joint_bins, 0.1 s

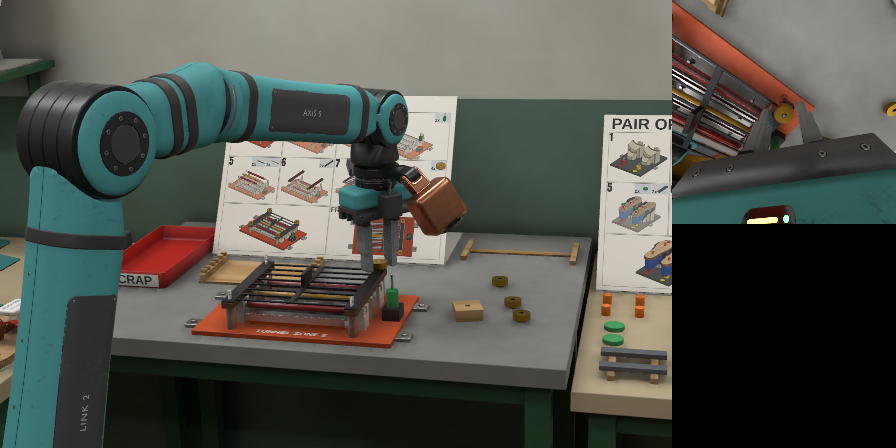R joints 2 10 93 0 77 110, 753 -30 69, 0 0 -100, 93 -37 0, 34. Camera -598 -880 598, 79 54 -28, 55 -83 -4

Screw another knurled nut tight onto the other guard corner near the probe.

128 128 126 128 130 126 79
